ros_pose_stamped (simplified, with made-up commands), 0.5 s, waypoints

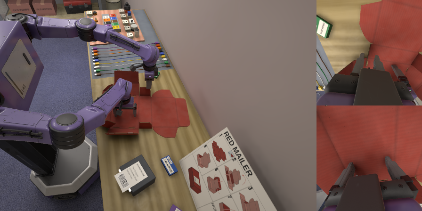R 515 -39 15, 0 0 -100, 100 -9 0, 93. L 658 96 103, 3 0 -100, -10 -100 0, 30. Base. Camera 539 -612 832, 16 60 -79, 98 -15 9
right_pose: {position: {x: 0.5151, y: -0.0389, z: 0.0148}, orientation: {x: -0.738, y: -0.675, z: -0.001, w: 0.000}}
right_gripper: {position: 0.0929}
left_pose: {position: {x: 0.6575, y: 0.0957, z: 0.1026}, orientation: {x: -0.999, y: 0.049, z: -0.014, w: 0.000}}
left_gripper: {position: 0.0303}
base: {forward: 0.0000, left: 0.0000, turn_left: 0.000}

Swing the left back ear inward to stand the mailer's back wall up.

right_pose: {position: {x: 0.5148, y: -0.0406, z: 0.0030}, orientation: {x: -0.737, y: -0.675, z: 0.003, w: 0.001}}
right_gripper: {position: 0.0940}
left_pose: {position: {x: 0.6605, y: 0.0961, z: 0.0648}, orientation: {x: -0.999, y: 0.049, z: -0.014, w: 0.001}}
